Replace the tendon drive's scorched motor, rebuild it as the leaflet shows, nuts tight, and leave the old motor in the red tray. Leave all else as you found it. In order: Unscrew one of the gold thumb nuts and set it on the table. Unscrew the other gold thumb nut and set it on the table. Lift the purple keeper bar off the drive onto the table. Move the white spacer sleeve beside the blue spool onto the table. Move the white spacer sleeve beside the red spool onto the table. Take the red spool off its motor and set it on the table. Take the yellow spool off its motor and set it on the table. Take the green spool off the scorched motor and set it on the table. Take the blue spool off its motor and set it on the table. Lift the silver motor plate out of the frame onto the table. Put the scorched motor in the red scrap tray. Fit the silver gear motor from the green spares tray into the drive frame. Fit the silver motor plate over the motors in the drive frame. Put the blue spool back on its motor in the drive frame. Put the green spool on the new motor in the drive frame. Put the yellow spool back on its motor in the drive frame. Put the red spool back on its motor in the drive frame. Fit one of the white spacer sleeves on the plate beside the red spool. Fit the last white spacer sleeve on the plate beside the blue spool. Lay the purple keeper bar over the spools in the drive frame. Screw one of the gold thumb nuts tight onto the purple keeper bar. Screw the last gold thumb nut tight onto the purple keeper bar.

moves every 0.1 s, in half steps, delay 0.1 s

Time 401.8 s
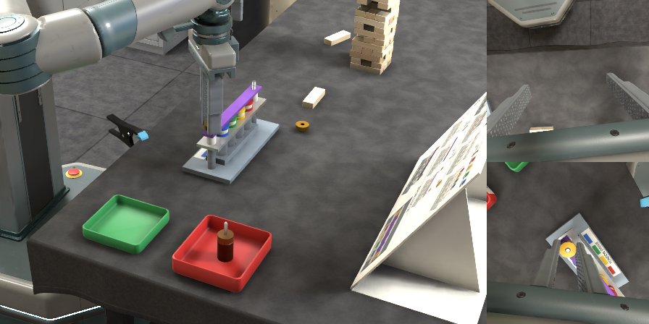C533 R493682566500600500466500594026e421625521 L507671682500600500532500595128e527617764

R499498502500568500500
R498498501500610500500e504494501 Le500502500
R498498501500632500500
R498498501500638500500
R498498501500638500500
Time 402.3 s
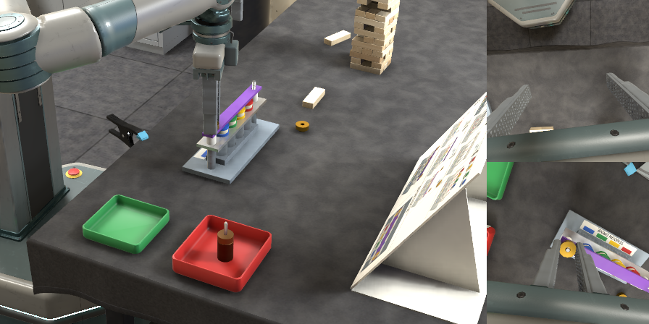C533 R493682566500600500518500598025e421625521 L507671682500600500532500595128e527617764

R498498501500638500500
R498498501500638500500e504494501 Le500502500
R498498501500640500500
R499498502500640500500
R499498502500640500500
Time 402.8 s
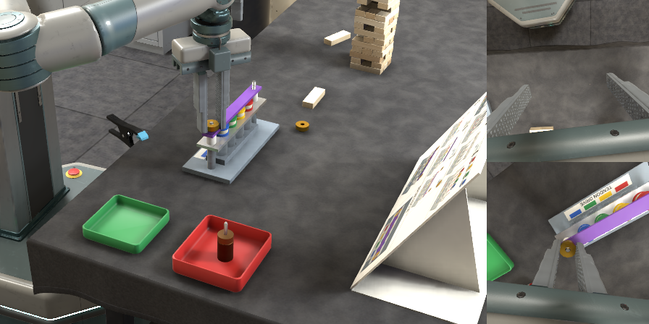C533 R493682566500600500594500535025e421624521 L507671682500600500532500595128e527616764

R499498502500638500500e504498501
R499498502500638500500
R499498502500638500500
R498498501500640500500e500494500
R499498502500640500500
